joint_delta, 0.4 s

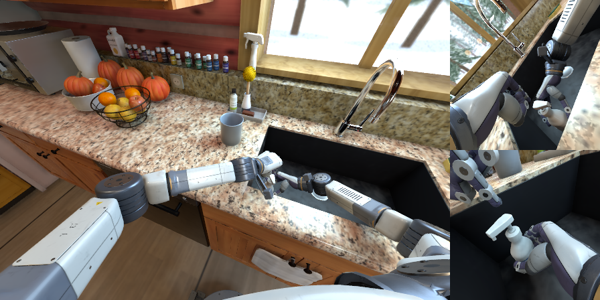R joints 14 53 -39 72 135 -41 -35, 496 -296 838, -11 79 -61, 99 13 0, 54, tips 15 12 125, 21 81 126, 4 83 126, -13 76 122, -27 86 110. L joints 64 -4 -93 76 28 -28 33, 497 -290 971, 27 -32 -91, -28 87 -40, 0, tips 21 -44 80, 17 -47 124, 6 -44 74, -10 -40 66, -22 -39 60. Torso joints 808. Base. Head -11 46. Camera 129 -16 1521, 68 -14 -72, -20 -98 0

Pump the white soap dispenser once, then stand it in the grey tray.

R500502500502500501502487t500513498i500493499m500497499r500499499l499504499 L501500500501499499501500t500500500i500499500m500500500r500500500l500500500 T499 B500500500
